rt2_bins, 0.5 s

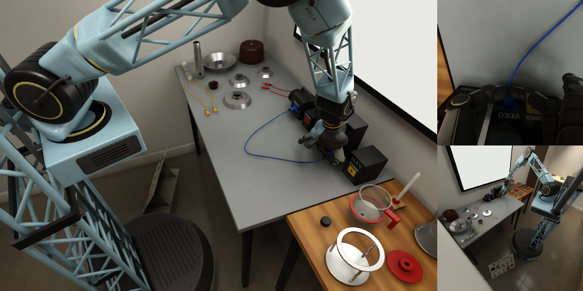R 746 -272 843, 17 -2 -98, 15 99 1, 0, tips 0 -15 158, 30 109 169, 0 8 160, -30 108 170. Base. Camera 119 -599 1562, 33 61 -72, 84 -54 -6

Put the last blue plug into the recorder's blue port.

0 135 128 129 128 128 116 255 128 128 128 128 132 125 128 128 128 128 135 124 128 128 128
